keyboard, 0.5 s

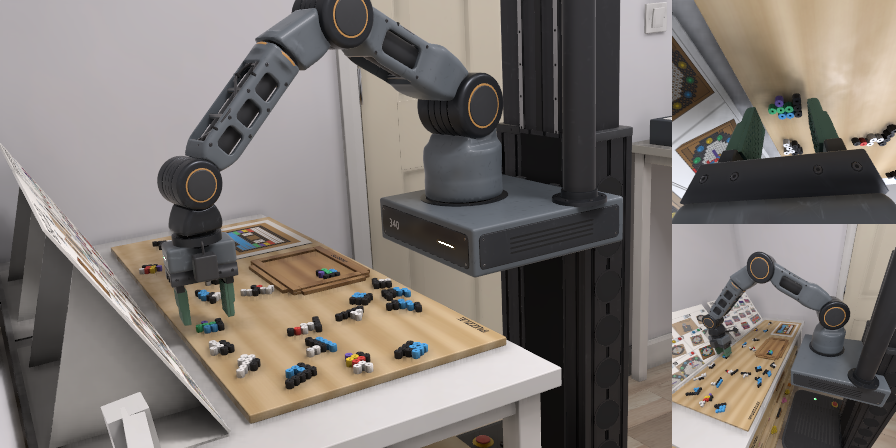R -220 385 1041, 0 100 0, 93 0 36, 52. Base. Camera 1208, -2 25 97, 100 8 0

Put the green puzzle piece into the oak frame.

> d1 f10 w1 e1 x17
